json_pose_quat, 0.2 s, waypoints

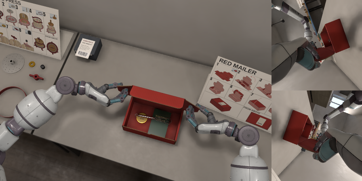R 778 -199 993, 68 69 -26, -71 70 1, 12, tips 21 37 153, 30 65 154, 6 73 155. L 760 150 993, 77 -58 -26, 60 80 0, 15, tips 21 -41 154, 30 -71 155, 6 -82 155. Base. Camera 325 -127 2194, 35 16 -92, 35 -94 -3
{"right": {"position": [0.778, -0.199, 0.993], "rotation": [0.562, -0.303, 0.733, 0.236], "gripper": 0.012, "thumb": [0.021, 0.037, 0.153], "index": [0.030, 0.065, 0.154], "middle": [0.006, 0.073, 0.155]}, "left": {"position": [0.760, 0.150, 0.993], "rotation": [0.576, 0.252, 0.753, -0.194], "gripper": 0.015, "thumb": [0.021, -0.041, 0.154], "index": [0.030, -0.071, 0.155], "middle": [0.006, -0.082, 0.155]}, "base": [0.000, 0.000, 0.000]}

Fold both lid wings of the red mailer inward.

{"right": {"position": [0.761, -0.195, 0.992], "rotation": [0.578, -0.251, 0.750, 0.200], "gripper": 0.000, "thumb": [0.023, 0.054, 0.148], "index": [0.029, 0.057, 0.150], "middle": [0.006, 0.066, 0.151]}, "left": {"position": [0.745, 0.144, 0.991], "rotation": [0.592, 0.201, 0.765, -0.154], "gripper": 0.000, "thumb": [0.023, -0.060, 0.147], "index": [0.030, -0.063, 0.151], "middle": [0.006, -0.077, 0.153]}}
